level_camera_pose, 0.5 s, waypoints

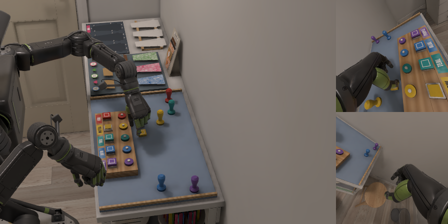R -211 1018 950, 0 100 0, 100 0 4, 27, tips 15 18 124, 15 76 126, 6 43 74, -10 40 66, -22 39 59. L -111 1174 1375, -2 100 0, -49 -2 87, 26, tips 15 -18 124, 15 -75 125, 7 -43 74, -10 -40 66, -21 -39 59. Base. Camera 2046, 1 62 78, 100 -1 0
R447754488500600500600500504027t500500500i500500500m500500500r500500500l500500500 L472793594498600500451498587026t500500500i500500500m500500500r500500500l500500500 B500500500

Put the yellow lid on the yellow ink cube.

R447754488500600500600500504026i501500500m500500499 L478799603500600499476501597026t500501500
